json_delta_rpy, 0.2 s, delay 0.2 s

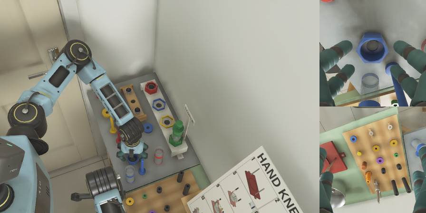R 284 29 282, 0 0 -100, 0 100 0, 112, tips 19 -66 131, 19 66 131, -19 66 131, -19 -66 131. L 361 287 50, 0 -1 -100, 99 -11 0, 51, tips 19 34 131, 19 -33 131, -19 -34 131, -19 33 131. Base. Camera 359 -248 1308, 9 51 -85, 100 -8 5

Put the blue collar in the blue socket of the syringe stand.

{"left": {"position": {"x": 0.2, "y": -0.7, "z": -9.0}, "grip": 0.32, "thumb": {"thumb_x": 0.0, "thumb_y": -3.4, "thumb_z": 0.1}, "index": {"index_x": 0.0, "index_y": 2.8, "index_z": 0.1}, "middle": {"middle_x": 0.0, "middle_y": 2.8, "middle_z": 0.1}, "ring": {"ring_x": 0.0, "ring_y": -2.8, "ring_z": 0.1}}}
